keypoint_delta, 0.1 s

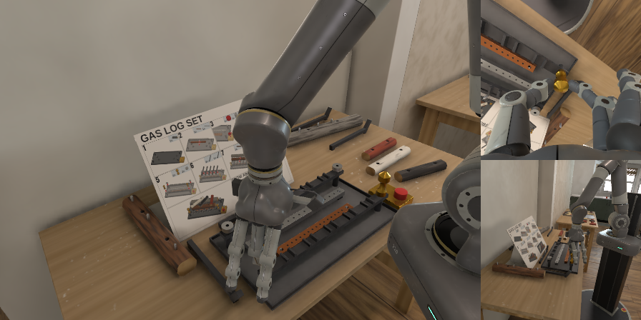R 26 511 471, 1 100 -1, -41 0 -91, 23, tips 0 -24 175, 30 107 170, 0 23 177, -30 106 171. Base. Camera 644, -3 54 84, 100 6 0

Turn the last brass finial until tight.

R500499501502500478495500520t500514495i500492505m500477491r500492505 B500500500
